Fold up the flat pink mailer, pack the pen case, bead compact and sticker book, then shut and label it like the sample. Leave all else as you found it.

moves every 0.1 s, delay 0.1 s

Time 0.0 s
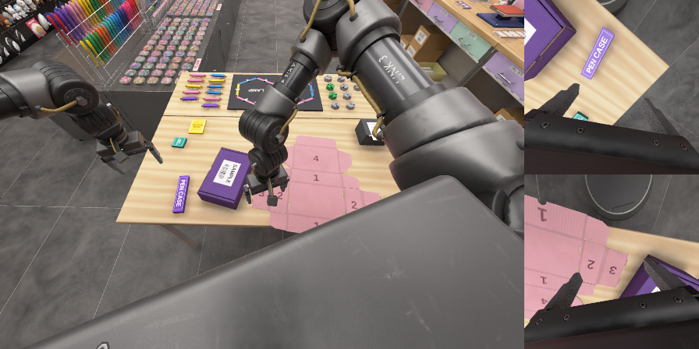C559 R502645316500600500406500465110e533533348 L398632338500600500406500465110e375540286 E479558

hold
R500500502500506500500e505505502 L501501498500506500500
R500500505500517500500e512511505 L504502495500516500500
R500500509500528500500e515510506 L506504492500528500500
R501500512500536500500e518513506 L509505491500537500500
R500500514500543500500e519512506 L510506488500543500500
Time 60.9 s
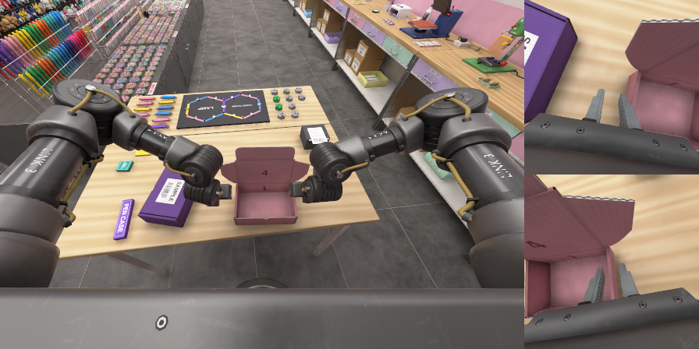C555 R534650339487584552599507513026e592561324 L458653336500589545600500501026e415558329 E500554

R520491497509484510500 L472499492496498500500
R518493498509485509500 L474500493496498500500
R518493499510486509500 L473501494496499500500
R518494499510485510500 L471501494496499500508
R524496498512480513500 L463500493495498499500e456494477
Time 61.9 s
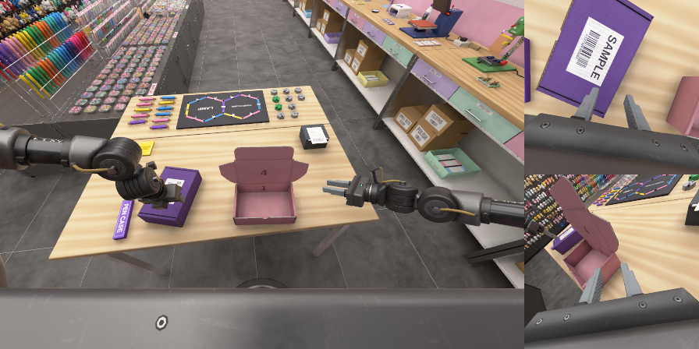C554 R558641339415535540549521585036e646574272 L414652329499597526600499508054e363554301 E500554

R490477529520465522500e482513524 L434501494490496499508e464491454
R479479528518468520500e456533549 L432501494490496499500e471492457
R477482525515474517500 L432501493490496499504
R478485519509484510500e468517527 L432506492490496499500e483505469
R483489514503494504500e480507517 L435515492490497499500
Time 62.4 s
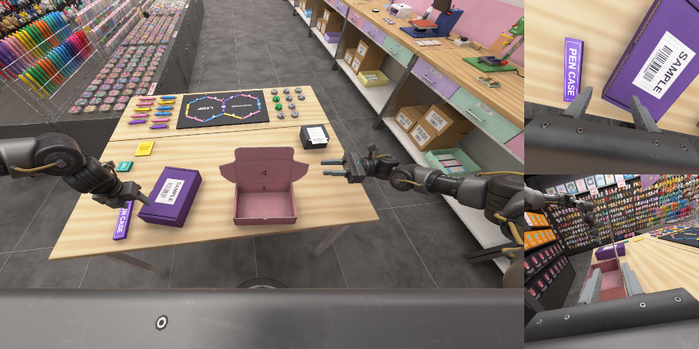C555 R552631351400501500500501600036e631585290 L383653326500600510599499515066e350551282 E500554

R492493507 L447526493493498500500
R497498502 L461535496495498501500
L478538497
L491532500
L498519500
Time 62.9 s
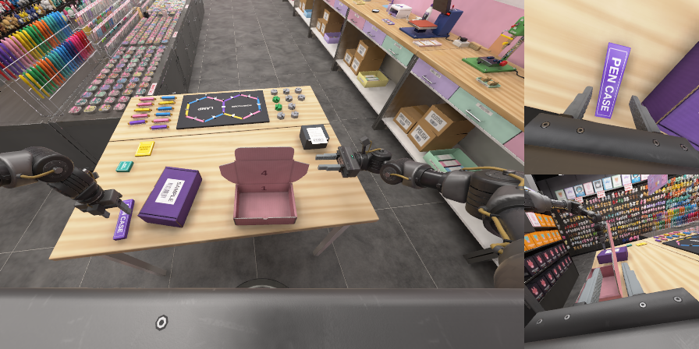C555 R549629354400500498498500600036e626587294 L362669324500600499598500518066e348558279 E500554

L500507500
hold
hold
hold
L500500500
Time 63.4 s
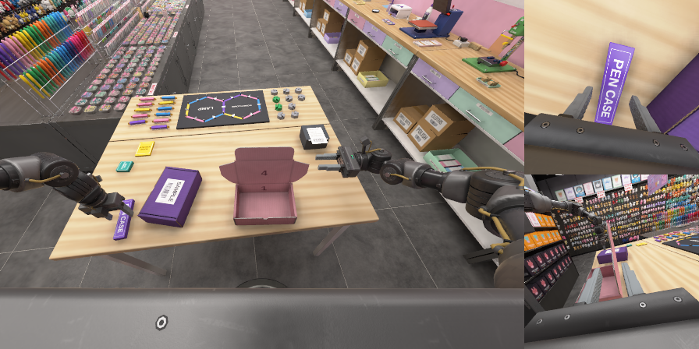C555 R549629354400500498498500600036e626587295 L362672324500600500598500518066e349560281 E500554

hold
R501499499
hold
hold
hold
L499508501
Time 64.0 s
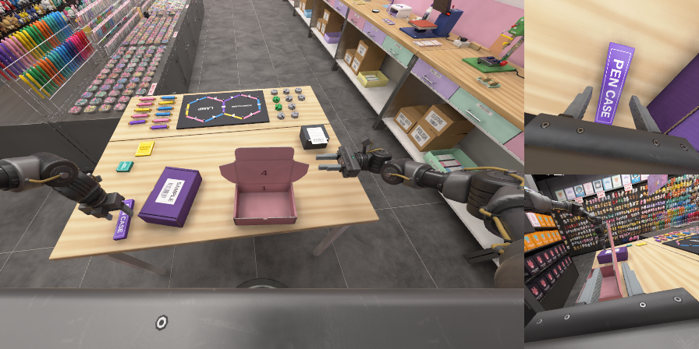C555 R549629354400500498498500600036e626587294 L362672324500600500598500518066e349560281 E500554

L499516501
L499517500
L500512500500499500500
L500506500
L500502500
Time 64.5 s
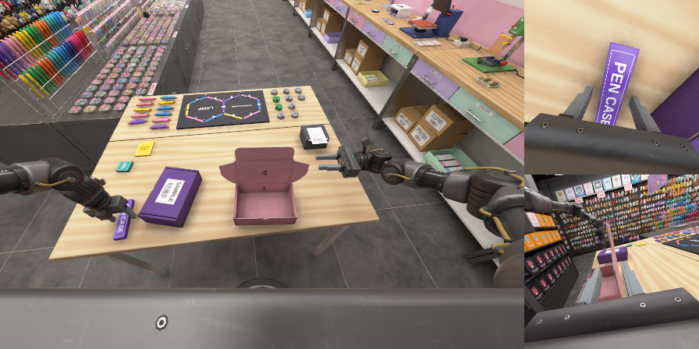C555 R549629354400500498498500600036e626587294 L362678324500600500598500518066e351564282 E500554

hold
L500500500500500500468
hold
hold
hold
hold
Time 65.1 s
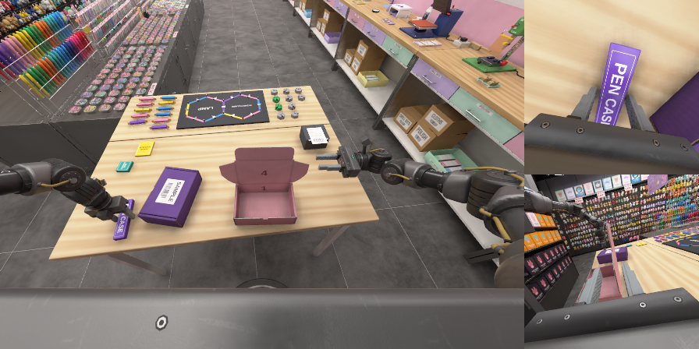C555 R549629354400500498498500600036e626587294 L362678324500600500598500519040e351564283 E500554

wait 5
L500499499
hold
hold
hold
L500485500
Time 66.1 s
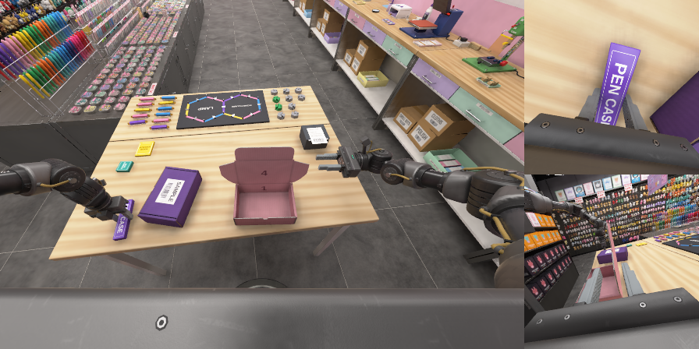C555 R549629354400500498498500600036e626587294 L362678324500600500598500519039e351564283 E500554

L500469500
L502455500
L507448500
L519446501500495500500
L532448502500489500500
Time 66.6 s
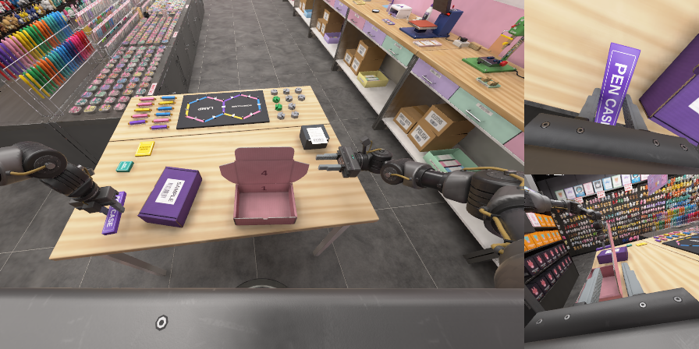C555 R549629354400500498498500600036e626587294 L364659324500600500598500520039e347556277 E500554

L547460502499485500500e505483511
L558474502499482499500e512486524
L565487502499481500500e518492535
L566496502499481500500
L568500502499482500500
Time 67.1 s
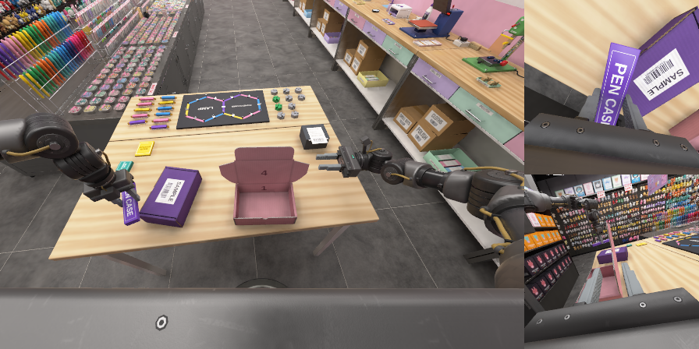C555 R549629354400500498498500600036e626587294 L390644325499600500588501547039e350549283 E500554

L567501502500482499500
L567500502500481499500
Re500501500 L567499502500481499500e545501546
L567499502500481500500e550501545
L566499502500481500500e554500541
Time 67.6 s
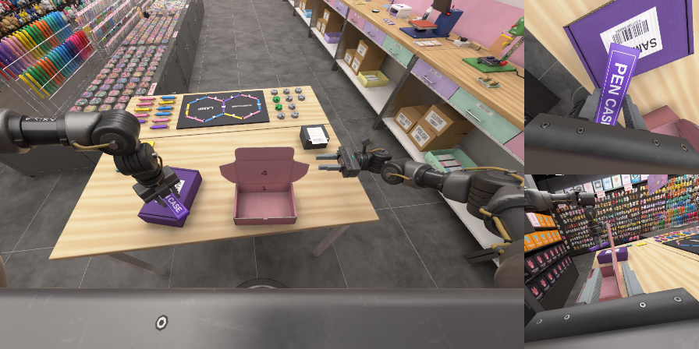C555 R549629354400500498498500600036e626587294 L424644325500600500568500573039e370550307 E500554

L566500502500481500500e561493539
Re499500501 L566500502500482500500e563493534
R500500499 L566500502500482500500e563498529
L566500501500481499500e561503522
L566499502501481499500
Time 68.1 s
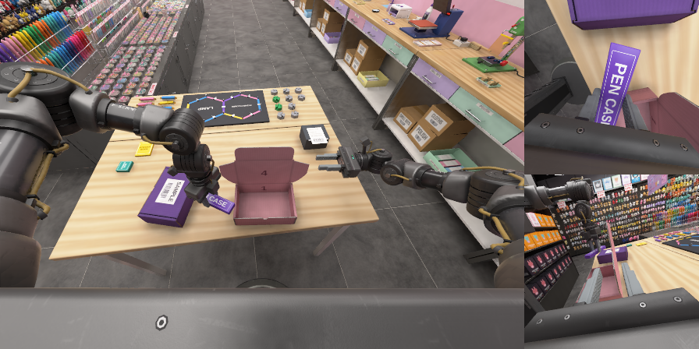C555 R549630354400500498498500600036e626587294 L458644326499600499541501591039e401549325 E500554

L566501502500481500500e566500513
L564507502500481500500e567500508
L563514502500482500500e565508504
L554528502501484499500e553523499
L542543501501486499500
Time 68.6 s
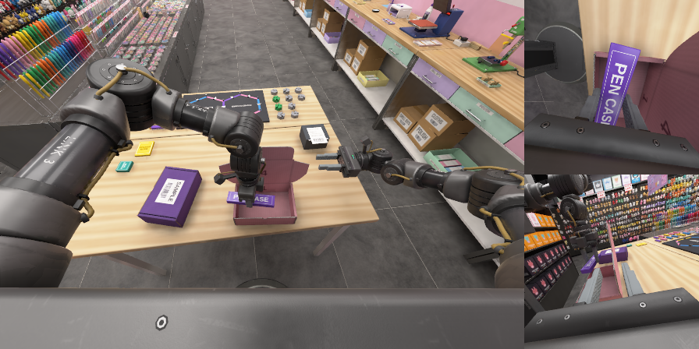C555 R549629354400500498498500600036e626587294 L492648326499600499509501600039e435550331 E500554

L526551501501491499500
L513552501e517544492
L504546501e508539492
L499536500e504528494
L498523500e501516496
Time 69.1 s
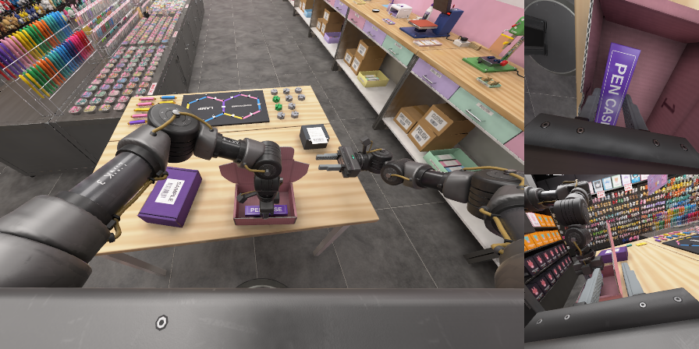C555 R549629354400500498498500600036e626587294 L502674326500600500499500600039e450573326 E500554

L498513500500500500510
L499505500500500500508
hold
hold
hold
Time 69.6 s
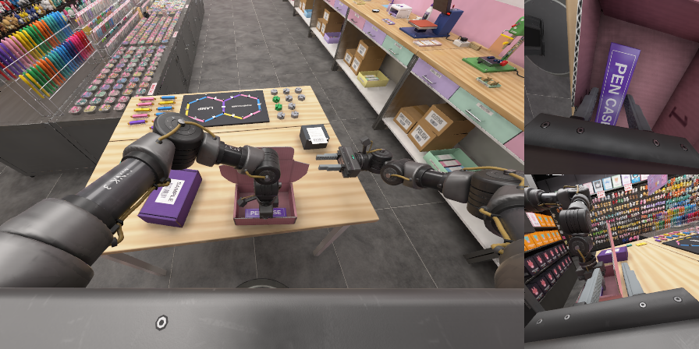C555 R549629354400500498498500600036e626587295 L502677326500600500499500600047e451575326 E500554

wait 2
L499498500
L499486500
L497472500
L491460500
L481455501
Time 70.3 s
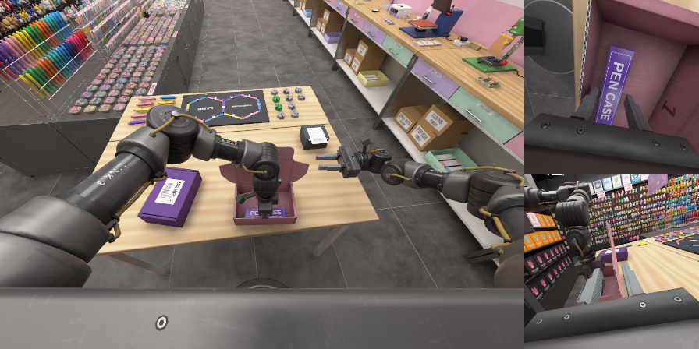C555 R549629354400500498498500600036e626587294 L501670326500600500499500600047e449572327 E500554

L465458502
L451468503e450472505
L441480503e442480501
L437490503e441485497
L436498502
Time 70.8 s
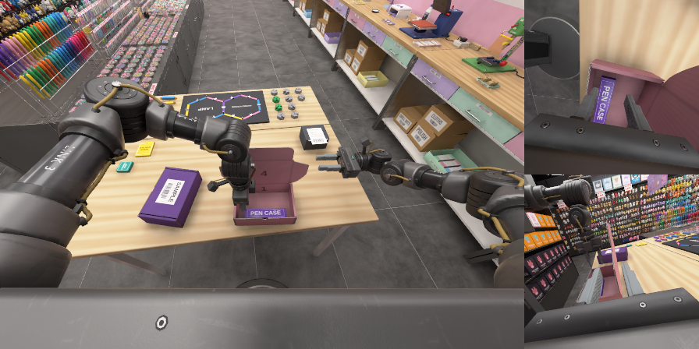C555 R549630354400500498498500600036e626587295 L479653328500600500499500600047e428558330 E500554

L437499504
L437499506
L436499509
L438497517e451491480
L442496524e459489481
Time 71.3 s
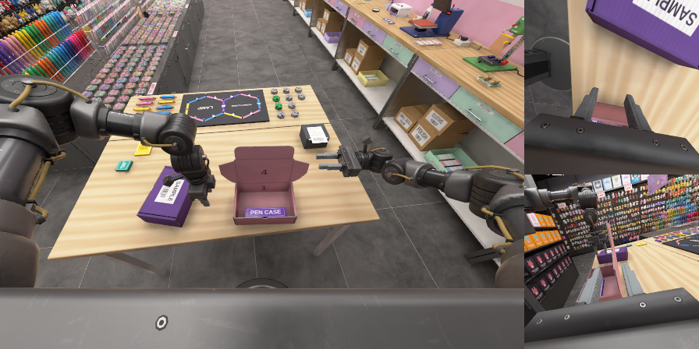C555 R549628354400500498498500600036e627586294 L447651332500600500499500600047e397553324 E500554

L448493534
L454492539
L461491543
L468491542
L476492536
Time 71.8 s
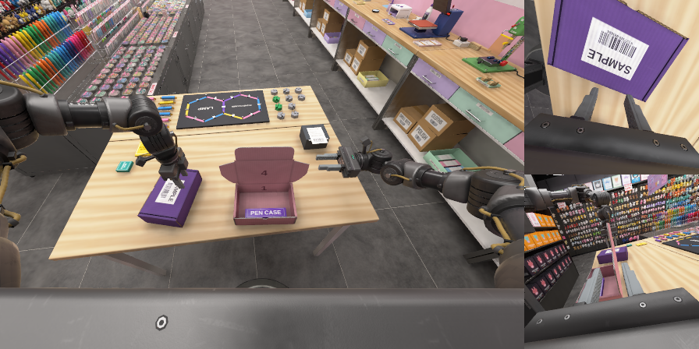C555 R549629354400500498498500600036e626587295 L423649351500600500499500600047e382550316 E500554

L483494527
L491496515
L497498506
hold
hold
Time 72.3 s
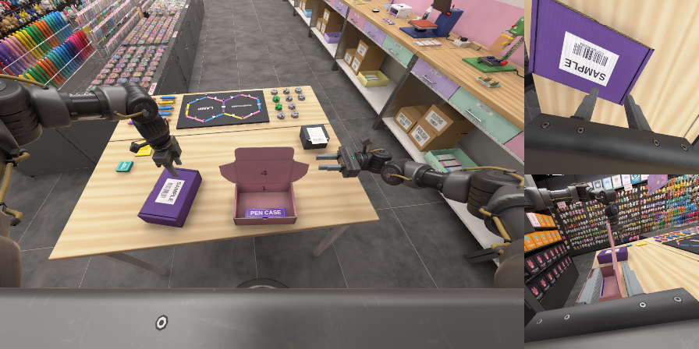C555 R549629354400500498498500600036e626587295 L416646361500600500499500600047e384548317 E500554

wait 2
Re503501499 Le501498501
R500499500 L500499499
Re505503499 Le500502499
Re506503499 Le499504499
Re507505499 L500500500e499507499
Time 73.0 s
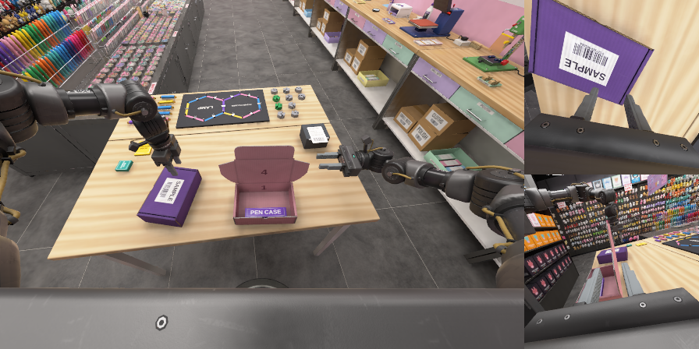C554 R549626354400500498498500600036e628585294 L416643361500600500499500600047e384546317 E500554

Re507505499 Le499506498
Re507506498 Le499507498
Re507507498 Le499507498
Re507508498 Le499508498
Re508509497 Le499509497
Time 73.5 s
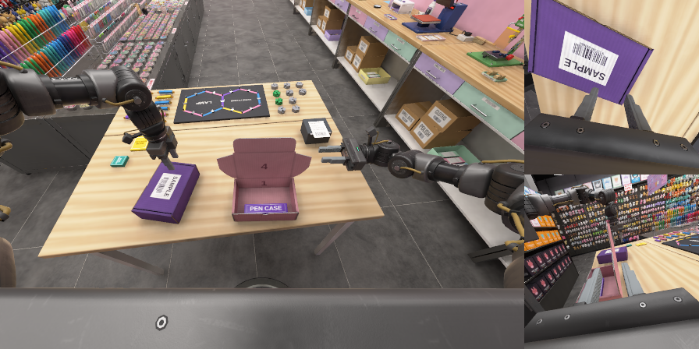C555 R549618354400500498498500600036e631580293 L417635361500600500499500600047e383541316 E500554

Re508509497 L500499500e499509497
Re507510497 Le499509497
Re506509497 Le500509497
Re506509498 Le500508498
Re505510497 Le501509498
